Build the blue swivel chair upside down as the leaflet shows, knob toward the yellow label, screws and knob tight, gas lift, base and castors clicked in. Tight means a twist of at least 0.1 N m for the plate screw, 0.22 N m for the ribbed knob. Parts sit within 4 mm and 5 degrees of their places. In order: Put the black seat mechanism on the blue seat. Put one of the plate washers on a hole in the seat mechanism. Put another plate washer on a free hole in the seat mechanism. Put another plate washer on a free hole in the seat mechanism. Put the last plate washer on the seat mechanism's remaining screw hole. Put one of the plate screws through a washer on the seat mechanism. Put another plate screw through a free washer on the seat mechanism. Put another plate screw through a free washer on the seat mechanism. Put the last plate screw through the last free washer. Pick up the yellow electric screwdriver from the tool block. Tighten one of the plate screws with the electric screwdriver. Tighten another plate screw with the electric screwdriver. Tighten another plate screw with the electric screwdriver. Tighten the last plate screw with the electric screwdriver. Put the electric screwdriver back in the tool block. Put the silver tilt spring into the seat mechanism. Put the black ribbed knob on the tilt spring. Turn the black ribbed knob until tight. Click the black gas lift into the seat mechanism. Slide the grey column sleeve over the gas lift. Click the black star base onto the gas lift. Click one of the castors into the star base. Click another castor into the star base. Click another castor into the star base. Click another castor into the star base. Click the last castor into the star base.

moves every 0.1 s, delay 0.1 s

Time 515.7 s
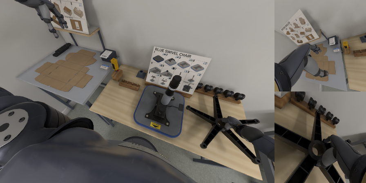C557 R651668288500600500562500578070t514506625i522589628m507593625r490542556l478542551e634574202 L411550365500600500508500400077t515500624i524407626m506407625r490460566l479461559e374547287 E521557

hold
hold
R498496500
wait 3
R500490499501498501500
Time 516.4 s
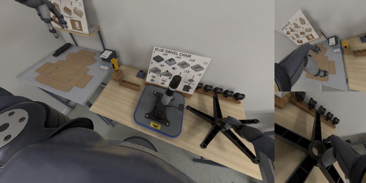C557 R651668288500600500562500578070t514506625i522589628m507593625r490542556l478542551e634574202 L411550365500600500508500400077t515500624i524407626m506407625r490460566l479461559e374547287 E521557

R500482499501496501500
R500470499500492500500
R499460498500488500500t505548489i502492500m497471495r500501499
R501450498500485500500
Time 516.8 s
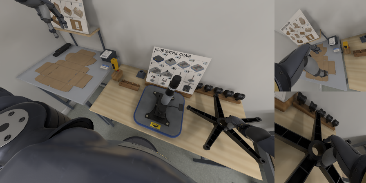C557 R651662288500600500557500582070t514506625i522589628m507593625r490542556l478542551e634569200 L411550365500600500508500400077t515500624i524407626m506407625r490460566l479461559e374547287 E521557

R501444497500483501500
R501440497501482501500
R501440497501482501500
R501440498500482501500
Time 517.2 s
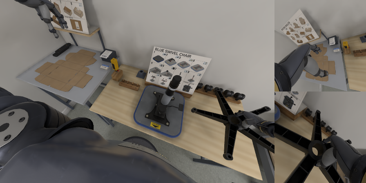C557 R652640286500600500536500593070t514506625i522590628m507593625r490543556l478542551e635555193 L411550365500600500508500400077t515500624i524407626m506407625r490460566l479461559e374547287 E521557

R500440499500482501500
R496442500500481501500
R491444502500481501500
R484448507500482501500
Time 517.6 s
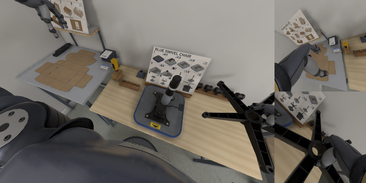C557 R652616286500600500510500600070t514506625i522590628m506593625r490543555l478542551e633547187 L411550365500600500508500400077t515500624i524407626m506407625r490460566l479461559e374547287 E521557

R477451511500483501500
R469455515500483501500
R463458517500482501500
R461460518500482501500
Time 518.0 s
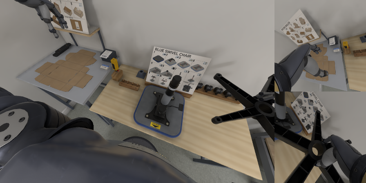C557 R643597290500600500483500599070t514506625i522590628m506593625r490543555l478542551e634548189 L411550365500600500508500400077t515500624i524407626m506407625r490460566l479461559e374547287 E521557

R461460519500483501500t504547489i503493500
R462459519500483501500e508512537
R462460518500483500500
R461462519500483500500
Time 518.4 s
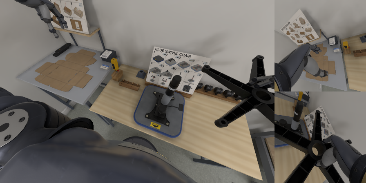C557 R626581298500600500458500591070t514506625i522590628m506593625r490543555l478542551e637555202 L411550365500600500508500400077t515500624i524407626m506407625r490460566l479461559e374547287 E521557

R459467520500483501500
R458475522500483501500
R457483524499482501500
R455492526499482500500e492502551
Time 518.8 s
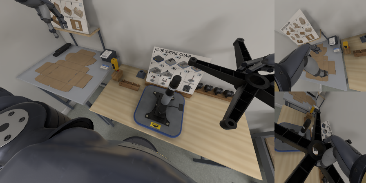C557 R609568307500600501436500577070t514506625i522590628m506593625r490543555l478542551e638557222 L411550365500600500508500400077t515500624i524407626m506407625r490460566l479461559e374547287 E521557

R453498528500483500500e489502548
R452502529500483500500e485502549
R452502529500483501500e481501550
R453502529500484501500e478501548
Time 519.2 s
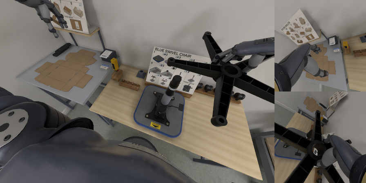C557 R589567319501600500418501557070t514506625i522590628m506593625r490543555l478542551e633559244 L411549365500600500508500400077t515500624i524407626m506407625r490460566l479461559e374547287 E521557

R455501529500486500500e476500544
R460500527500489500500e475498540
R466498523500491500500e477498532
R476497516501494501500e483498522
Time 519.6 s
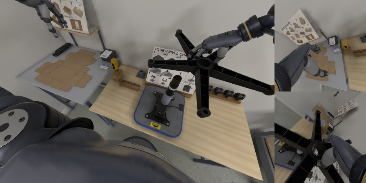C557 R570569332501600500408501538070t514506625i522590628m506593625r490543555l478542551e622559263 L411549365500600500508500400077t515500624i524407626m506407625r490460566l479461559e375547287 E521557

R485497510500497501500e489498513
R493497504500499500500e495496506
hold
R500496498
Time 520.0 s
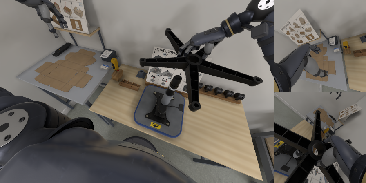C557 R563570337500600500405500532070t514506625i522590628m506593625r490543555l478542551e617558270 L411550365500600500508500400077t515500624i524407626m506407625r490460566l479461559e375547287 E521557

Rt503548489
hold
R500497499499500500500
B500500502
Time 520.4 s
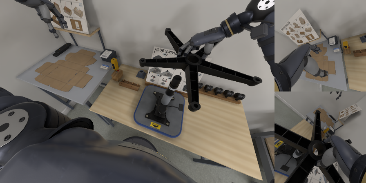C557 R563570337500600501405500532070t514506625i522590628m506593625r490543555l478542551e617558270 L411550365500600500508500400077t515500624i524407626m506407625r490460566l479461559e374547287 E521557

R499496499 B500500506
B500500513
B500500520
B500500527
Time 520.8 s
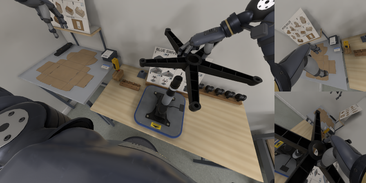C557 R563570337500600500405500532070t514506625i522590628m506593625r490543555l478542551e617558270 L411550365500600500508500400077t515500624i524407626m506407625r490460566l479461559e374547287 E521557

L498500498 B500500533
L498500498 B500500540
B500500546
R498496499 B500500551
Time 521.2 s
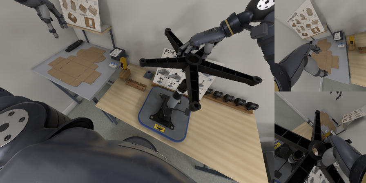C557 R563570337500600500405500532070t514506625i522590628m506593625r490543555l478542551e617558270 L411550365500600500508500400077t515500624i524407626m506407625r490460566l479461559e374547286 E521557

L498499499 B500500556
B500500561
B500500566
L499500498 B500500570
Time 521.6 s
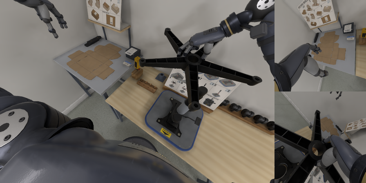C557 R562570337500600500405500532070t514506625i522590628m506593625r490543555l478542551e617558270 L411550365500600500508500400077t515500624i524407626m506407625r490460566l479461559e374547286 E521557

B500500574
B500500577
R499497499 L499499498 B500500579
B500500581
